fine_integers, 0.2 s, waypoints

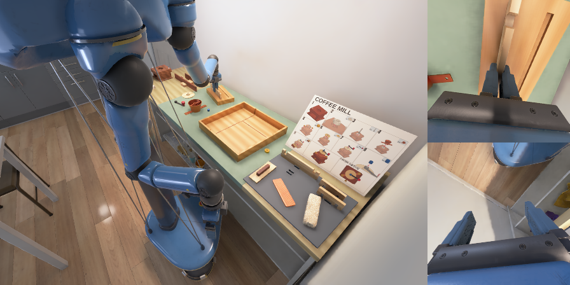R 269 -283 100, 0 0 -100, 0 100 0, 94. L 121 767 70, 5 1 -100, 86 51 5, 10. Base. Camera 344 -592 753, -14 73 -67, 99 15 -4
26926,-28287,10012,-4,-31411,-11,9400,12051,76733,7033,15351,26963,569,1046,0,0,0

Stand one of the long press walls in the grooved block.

26907,-28256,10040,-4,-31416,-1,9400,12241,76726,6593,15490,27214,172,13,-17,-3,-3
